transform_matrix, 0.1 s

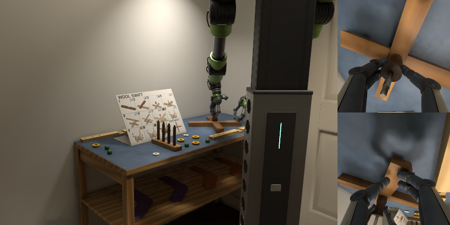R 645 -7 854, -1 42 -91, -87 -45 -20, 15, tips 0 -17 145, 12 15 147, -12 15 147. L 631 147 880, 16 5 -99, -95 -28 -17, 23, tips 0 20 144, 12 -20 146, -12 -19 146. Base. Camera -1453 491 1351, 98 -1 -21, -1 -100 0
right matrix: 0.491 -0.871 -0.012 0.645 -0.789 -0.450 0.417 -0.007 -0.369 -0.196 -0.909 0.854; gripper: 0.015; thumb: 0.000 -0.017 0.145; index: 0.012 0.015 0.147; middle: -0.012 0.015 0.147
left matrix: 0.280 -0.947 0.160 0.631 -0.960 -0.276 0.046 0.147 0.001 -0.166 -0.986 0.880; gripper: 0.023; thumb: 0.000 0.020 0.144; index: 0.012 -0.020 0.146; middle: -0.012 -0.019 0.146
base: 0.000 0.000 0.000

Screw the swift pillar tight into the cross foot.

right matrix: 0.491 -0.871 -0.016 0.642 -0.788 -0.451 0.419 -0.007 -0.372 -0.193 -0.908 0.849; gripper: 0.021; thumb: 0.000 -0.017 0.146; index: 0.012 0.026 0.150; middle: -0.012 0.016 0.147
left matrix: -0.403 -0.904 0.146 0.631 -0.915 0.399 -0.057 0.147 -0.007 -0.157 -0.988 0.879; gripper: 0.009; thumb: 0.000 0.012 0.142; index: 0.012 -0.012 0.144; middle: -0.012 -0.013 0.145
base: 0.000 0.000 -0.001
